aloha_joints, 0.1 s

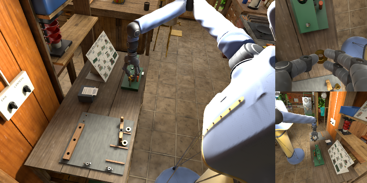R joints 104 57 -118 110 -72 4 -32, 688 -393 235, -3 3 -100, -99 11 3, 11, tips 0 -17 174, 15 16 176, -15 16 177. Torso joints 902. Base. Camera 396 560 1116, 16 -67 -73, -95 -31 7
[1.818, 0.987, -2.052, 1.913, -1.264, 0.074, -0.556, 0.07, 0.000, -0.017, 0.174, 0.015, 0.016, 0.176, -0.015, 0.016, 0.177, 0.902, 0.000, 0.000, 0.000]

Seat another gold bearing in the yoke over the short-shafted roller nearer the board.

[1.854, 1.031, -2.073, 1.852, -1.281, 0.097, -0.661, 0.00, 0.000, -0.005, 0.169, 0.015, 0.007, 0.173, -0.015, 0.005, 0.172, 0.901, 0.000, 0.000, 0.000]
